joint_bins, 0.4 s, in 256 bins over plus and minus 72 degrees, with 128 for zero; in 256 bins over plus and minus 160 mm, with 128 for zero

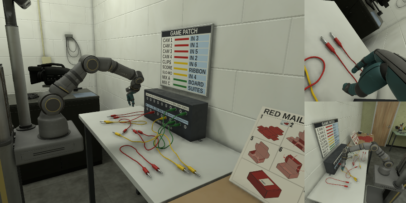R joints -3 40 4 73 36 64 -104, 551 151 112, 10 -3 -99, -5 100 -4, 17, tips 13 19 104, 13 60 106, 5 37 62. Torso joints 534. Base. Camera -21 -1065 459, 50 83 -24, 86 -51 1

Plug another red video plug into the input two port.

117 144 126 109 131 151 160 51 128 128 128 128 128 128 128 128 128 128 128 128 128
